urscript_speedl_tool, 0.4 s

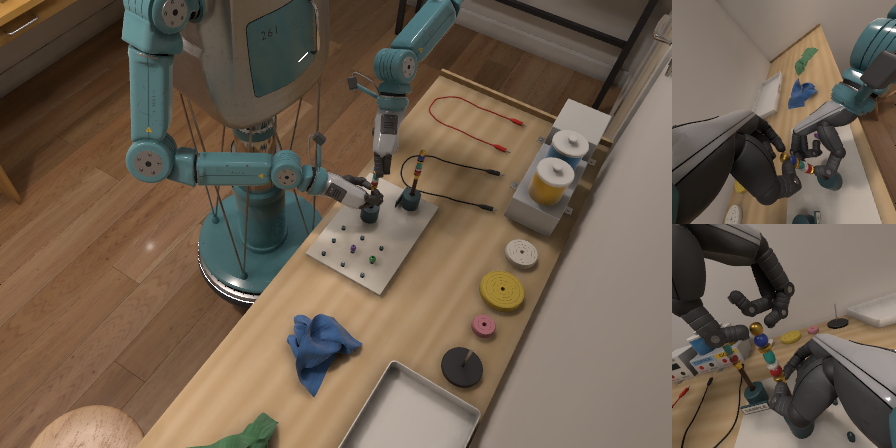R 146 1026 847, 70 50 51, 59 0 -81, 0, tips 18 35 107, 19 55 108, 6 45 63. L 142 945 845, 0 100 1, 2 -1 100, 8, tips 18 -30 106, 18 -64 108, 7 -43 74. Base. Camera 1133, 4 81 59, 100 -5 0

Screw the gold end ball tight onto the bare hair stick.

speedl(in_tool([0.000, 0.000, 0.000, 0.00, 0.00, 0.00]), a=5) # right
rq_move(254) # right
set_thumb([0.000, 0.000, 0.000]) # right
set_index([0.000, 0.000, 0.000]) # right
set_middle([0.000, 0.000, 0.000]) # right
speedl(in_tool([-0.003, 0.005, -0.002, 0.01, 0.02, -2.02]), a=5) # left
rq_move(233) # left
set_thumb([0.000, 0.000, 0.000]) # left
set_index([0.000, 0.000, 0.000]) # left
set_middle([0.000, 0.000, 0.000]) # left
set_base([0.000, 0.000, 0.000])
